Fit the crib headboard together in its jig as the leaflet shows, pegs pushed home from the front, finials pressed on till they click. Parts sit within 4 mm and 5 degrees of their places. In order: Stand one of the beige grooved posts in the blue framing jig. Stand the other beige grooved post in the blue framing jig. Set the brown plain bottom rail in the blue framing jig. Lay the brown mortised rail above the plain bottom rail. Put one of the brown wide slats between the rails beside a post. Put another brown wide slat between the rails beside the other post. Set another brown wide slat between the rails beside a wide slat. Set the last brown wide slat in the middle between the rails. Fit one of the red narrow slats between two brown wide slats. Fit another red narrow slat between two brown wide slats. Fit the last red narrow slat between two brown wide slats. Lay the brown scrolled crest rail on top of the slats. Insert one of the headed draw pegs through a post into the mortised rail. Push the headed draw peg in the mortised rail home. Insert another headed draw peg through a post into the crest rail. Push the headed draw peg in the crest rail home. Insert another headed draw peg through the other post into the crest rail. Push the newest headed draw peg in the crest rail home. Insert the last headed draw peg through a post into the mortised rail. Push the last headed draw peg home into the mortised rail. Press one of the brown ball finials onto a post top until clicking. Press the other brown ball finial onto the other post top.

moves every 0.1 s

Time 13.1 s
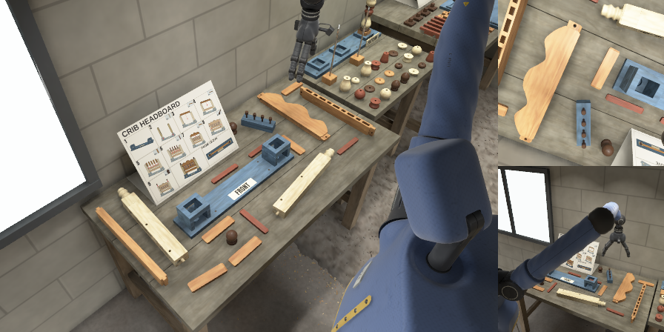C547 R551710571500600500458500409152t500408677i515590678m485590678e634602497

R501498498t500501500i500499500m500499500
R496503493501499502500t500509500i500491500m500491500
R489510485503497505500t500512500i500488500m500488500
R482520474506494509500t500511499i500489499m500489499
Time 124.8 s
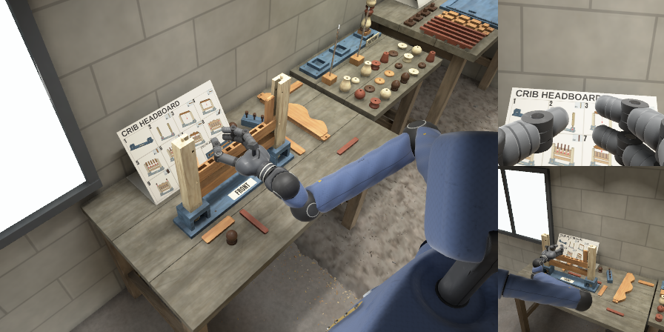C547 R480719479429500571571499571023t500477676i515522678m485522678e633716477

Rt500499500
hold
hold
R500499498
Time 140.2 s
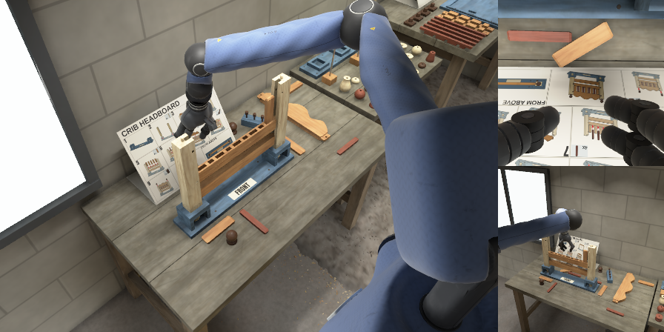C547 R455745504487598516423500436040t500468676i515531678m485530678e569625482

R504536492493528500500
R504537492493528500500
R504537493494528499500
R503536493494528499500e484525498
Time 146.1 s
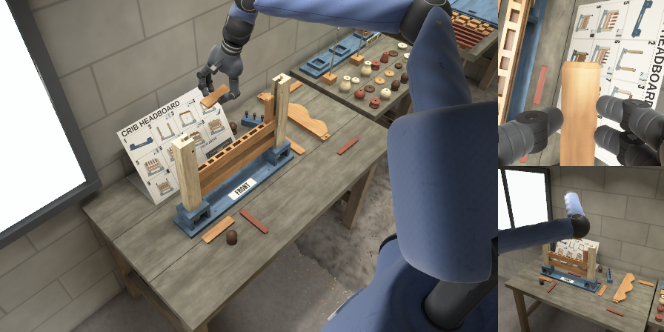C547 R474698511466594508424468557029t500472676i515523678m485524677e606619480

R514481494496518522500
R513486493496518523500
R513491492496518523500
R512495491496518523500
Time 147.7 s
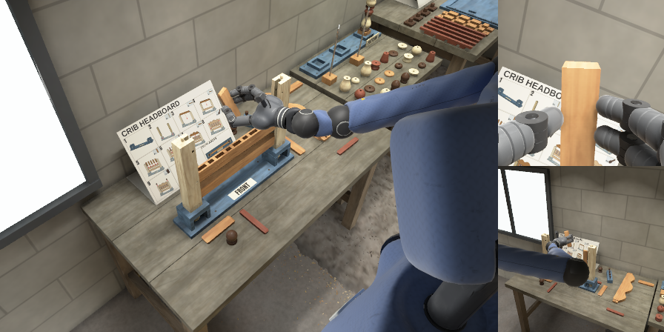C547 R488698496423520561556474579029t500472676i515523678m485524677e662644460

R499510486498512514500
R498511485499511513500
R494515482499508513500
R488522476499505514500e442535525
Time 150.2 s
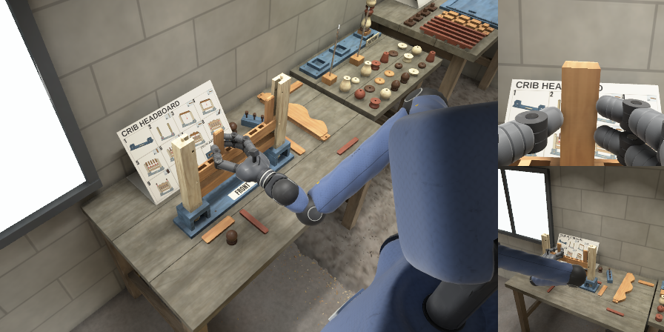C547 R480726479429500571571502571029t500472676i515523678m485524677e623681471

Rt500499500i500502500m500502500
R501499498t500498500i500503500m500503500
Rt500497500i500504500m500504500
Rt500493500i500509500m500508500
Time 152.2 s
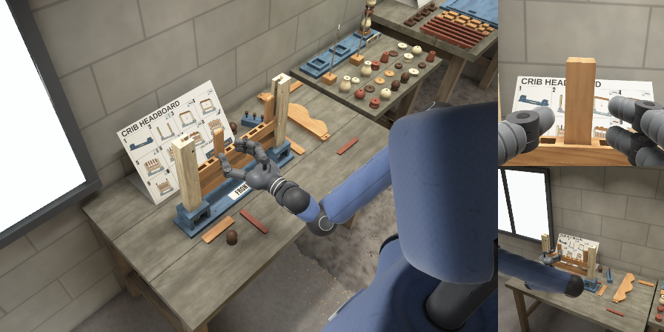C547 R487726472429500571571502571048t500464676i515534678m485534678e633688465

R517487517500499491500t500501500i500499500m500500501e538465495
R524482526500499487500t500505499i500495499m500496500e546444496
R525481529500498485500t500504500i500495500m500495500e549431494
R522481527499497484500i500496500m500495500e547430490
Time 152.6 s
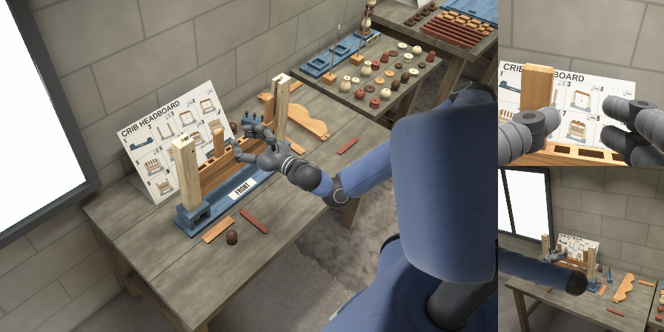C547 R496720484429513570569488572035t500471676i515528678m485529678e648670464

R517485521499496482500t500503501i500496501m500495500
R513487516499495482500t500500501i500499500m500499500
R510489512499493482500t500506499i500495499m500495499
R507491510498492483500t500502500i500499500m500499500
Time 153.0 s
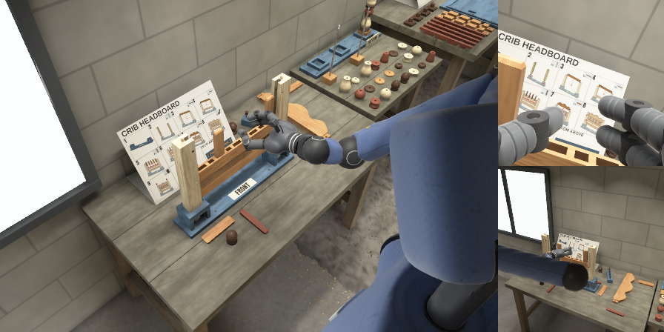C547 R501716491430530565559472576027t500475676i515524678m485524678e663649459

R504492508498491483500t500507498i500495499m500495499
R503493506498491483500t500500501i500500501m500499500
R501493505498490482500t500499500
R500494504497490482500t500498501m500501501
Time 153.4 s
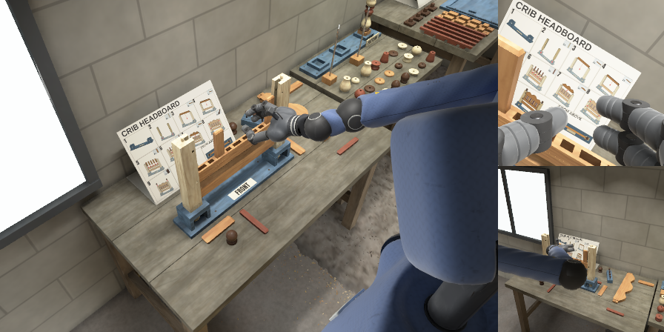C547 R502714494431547555540462583025t500476676i515524678m485523678e669640455

R499494503497490481500
R497495502497489479500
R495495501497488478500
R494495501498488476500
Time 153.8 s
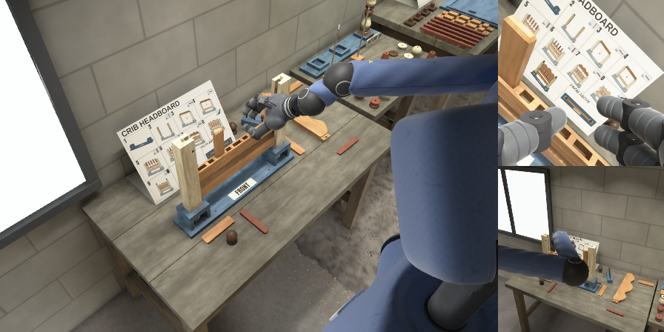C547 R501713495439567543515456589026t500475677i515524679m485524678e664641458

R492494500498487475500
R489494498498487474500
R487494497498487473500e431512535
R485494495497487476500e434504531
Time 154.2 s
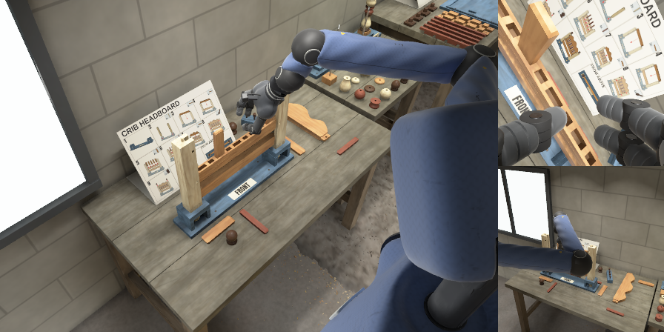C547 R497711495459585532482458589026t500475677i515524679m485524678e642647470

R486494494497489481500e445497523
R489496493497491486500e460493516
R491496493498493490500e472483511
R493497494498494492500e479479508
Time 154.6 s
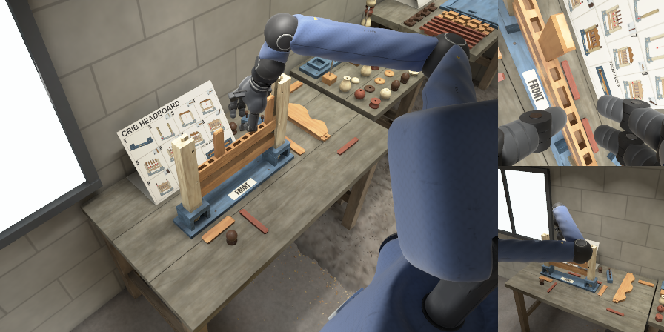C547 R494710493471593525465466587026t500475677i515524679m485524678e625643477

R493496496498495493500
R491497495497494493500
R487496492496492492500
R486493491495490492500e473460504
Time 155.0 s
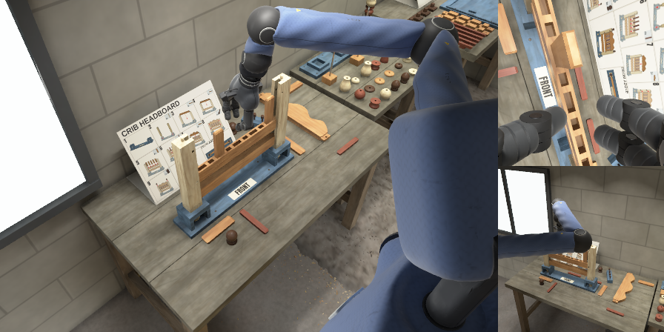C547 R490709491479596518453474585026t500475677i515524679m485524678e615634480

R485493490494490492500e470460503
R481491487493488490500e459456503
R473487483492485487500e444451503
R473492482492485487500e441457500
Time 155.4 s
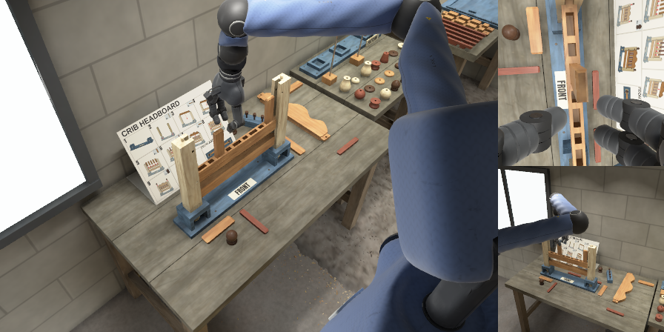C547 R481706485492600505435491576026t500475677i515524679m485524678e598616481

R478492486494488490500e452465497
R489494491496493494500e471477496
R497496495
hold
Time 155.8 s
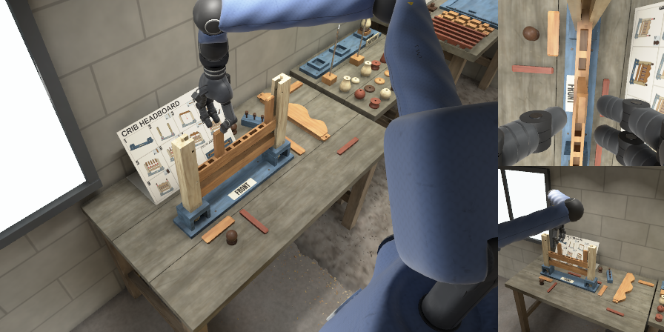C547 R477705482500600500429500570026t500475677i515524679m485524678e585605479

hold
hold
hold
R499498498
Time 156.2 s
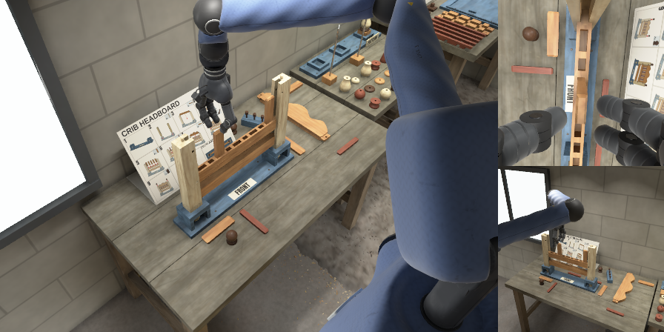C547 R477705482500600500429500570026t500475677i515524679m485524678e585605479

R499498498
hold
R500499498
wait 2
R500508498500500499500e496499500
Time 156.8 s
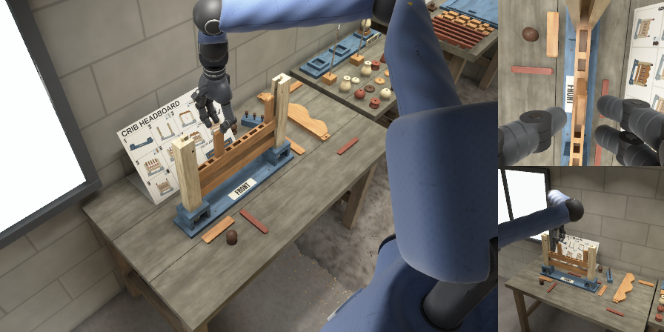C547 R477705482500600500429500570026t500475677i515524679m485524678e584605479

R500518498499500499500e493495499
R500520499e493492498
R500515499e496492498
R501507498e498496499
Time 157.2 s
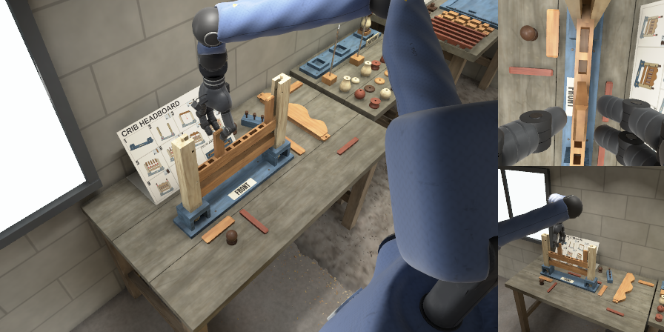C547 R477714482501600499429501570026t500475677i515524679m485524678e582602478

R501501498e500500500
hold
hold
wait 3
R501498498
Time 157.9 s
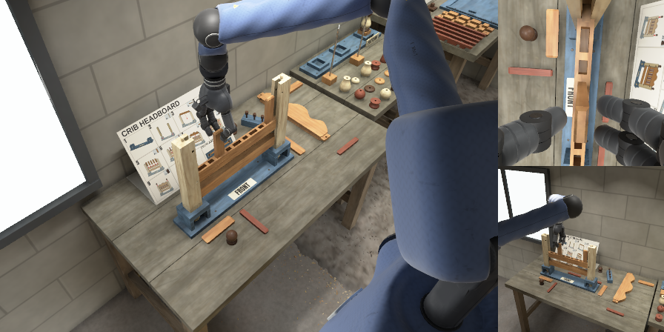C547 R477714482501600499429501570026t500475677i515524679m485524678e582601478

hold
hold
hold
Rt500506500i500494500m500494500
hold
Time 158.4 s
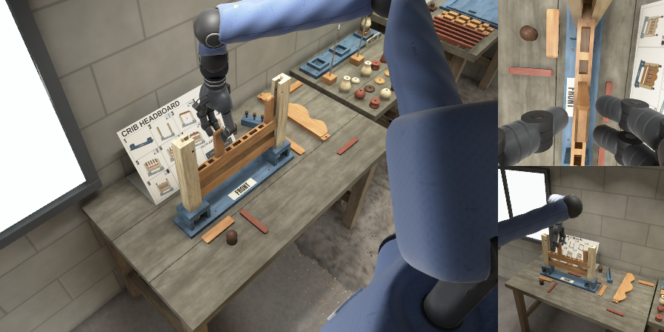C547 R477714482501600499429501570020t500478677i515521679m485521678e582601478

Rt500506500i500494500m500494500
Rt500506500i500494500m500494500
Rt500505500i500494500m500494500
Rt500506500i500494500m500494500
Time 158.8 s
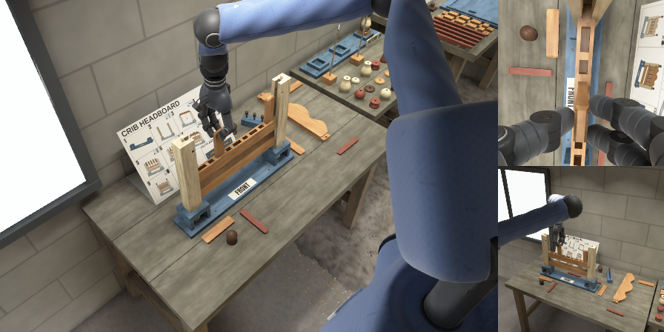C547 R477714482501600499429501570009t500484677i515515679m485515679e582601478

Rt500504498i500496498m500497498
R500499499t500511495i500491496m500492496
Rt500518491i500486494m500486494
Rt500519490i500485493m500485493
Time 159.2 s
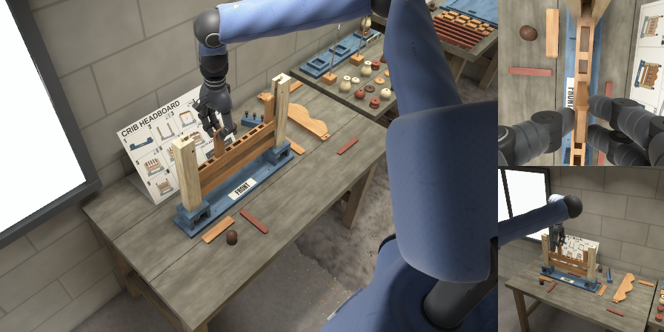C547 R477714482501600499429501570006t500485676i515514678m485514678e582601478

R500494498t500519491i500484493m500484494
R500488498
R500482498m500485494e500490497
R500481498e498481494
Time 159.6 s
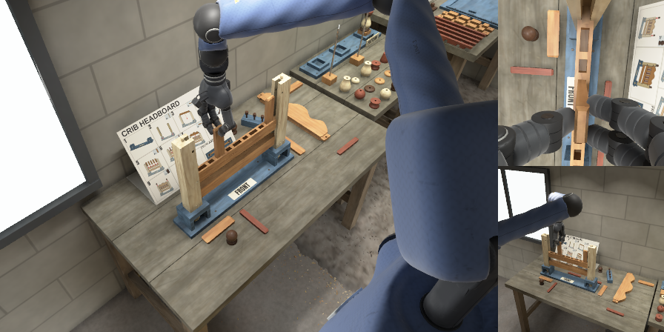C547 R477709482500600499429501570006t500485676i515514678m485514678e583599478

R496483494e494481494
R490488488e488488496
R482494481e481495498
R475498475e476499499
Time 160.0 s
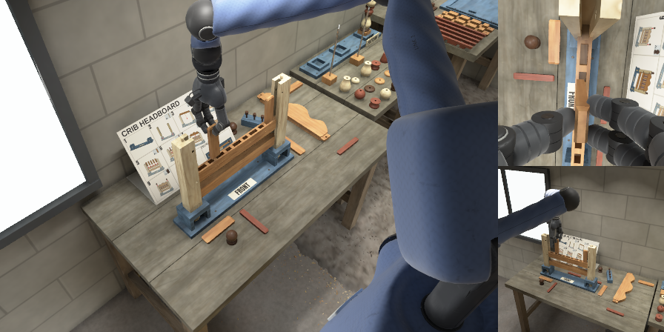C547 R472705477501600499429501570006t500486676i515514678m485514678e578592475

R473500472e472498498
R477500475
R484498482
R493498491500499501500
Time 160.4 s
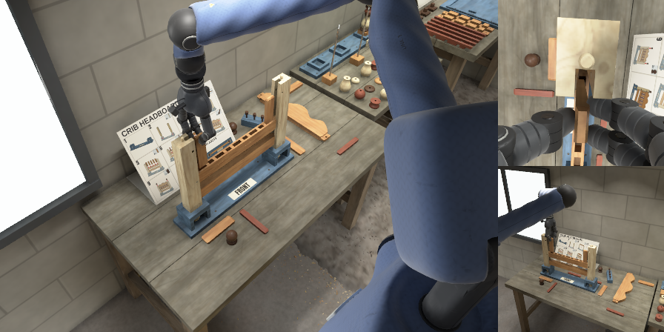C547 R464706468501600499429501570006t500486676i515514678m485514678e569591474

hold
hold
hold
R500502498502501501500
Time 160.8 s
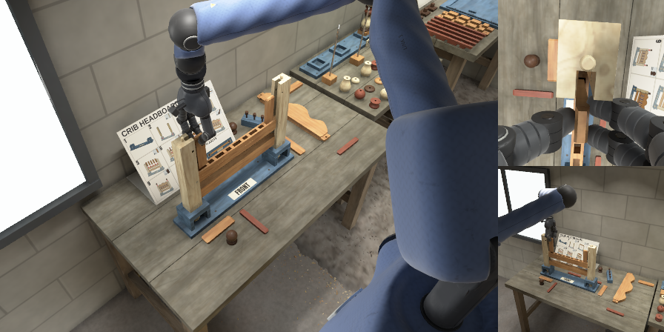C547 R464706468500600499428500570006t500486676i515514678m485514678e569591474

R500507498503502501500
R500511498502501501500
R500512498
R500512499
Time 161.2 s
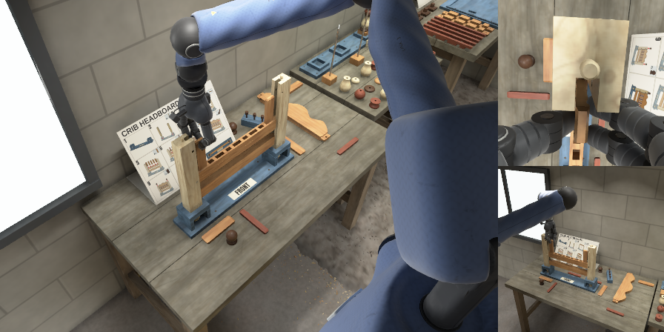C547 R464711468499600502429498571006t500486676i515514678m485514678e569594475

R500511499
R500507498
hold
hold
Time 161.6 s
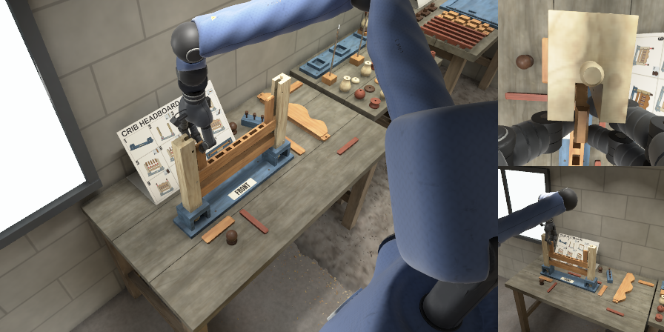C547 R464714468499600502429498571006t500486676i515514678m485514678e568596476

hold
Rt500514494i500488495m500488495
R500499499t500505499i500496499m500496499
R500498499t500499500i500501500m500501500
Rt500498500i500502500m500502500
Rt500497500i500503500m500503500
Rt500496500i500504500m500504500
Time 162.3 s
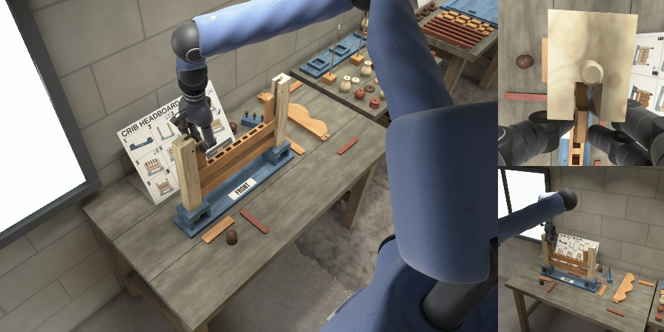C547 R464714468499600502429498571011t500483677i515517679m485517678e568596476

Rt500488500i500511500m500511500
Rt500484500i500515500m500515500
hold
hold
